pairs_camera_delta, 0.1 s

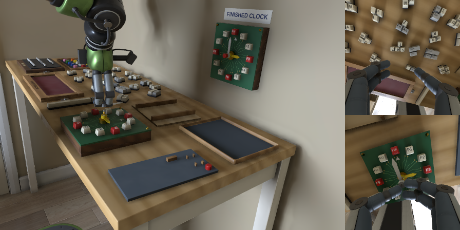R -174 -25 657, -6 93 37, 41 36 -84, 2, tips 0 -10 129, 12 11 131, -12 6 129. L -278 -239 1030, -6 93 36, 77 27 -58, 50, tips 0 34 145, 12 -34 146, -12 -33 147. Base. Camera 1129, 6 -93 -37

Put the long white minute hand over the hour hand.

R: position x=+0 y=+2 z=+1 rotation rx=+0.1 ry=+1.1 rz=-0.1 grip=-2 thumb thumb_x=+0 thumb_y=+2 thumb_z=-1 index index_x=+0 index_y=-4 index_z=-2 middle middle_x=+0 middle_y=+0 middle_z=+0 | L: position x=+0 y=+0 z=+0 rotation rx=+0.0 ry=+0.0 rz=+0.1 grip=-1 thumb thumb_x=+0 thumb_y=+0 thumb_z=+0 middle middle_x=+0 middle_y=+0 middle_z=+0 | base forward=+0 left=+0 turn_left=+0.0
